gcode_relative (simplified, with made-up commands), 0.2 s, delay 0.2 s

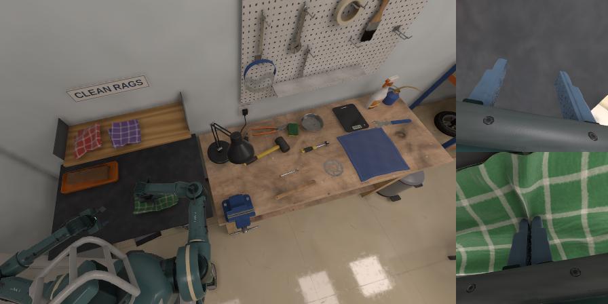R 458 20 14, 1 1 -100, 6 -100 -1, 2. L 395 266 109, 38 2 -93, -89 -29 -36, 60. Base. Camera 30 -377 1218, 47 -6 -88, -20 -98 -4

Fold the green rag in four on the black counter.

T1 G91 G1 X-0.9 Y-0.3 Z9.4 A0.0 B0.0 C0.0 S1.9
